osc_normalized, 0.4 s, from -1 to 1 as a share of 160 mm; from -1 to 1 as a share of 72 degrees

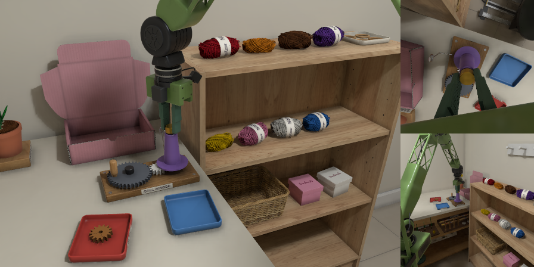R 766 -160 132, 0 0 -100, -96 29 0, 27. Base. Camera 408 573 531, 32 -84 -45, -94 -35 -1

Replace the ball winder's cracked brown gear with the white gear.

[0.000, 0.000, 0.000, 0.000, 0.000, -0.481, 1.00, 0.000, 0.000, 0.000]
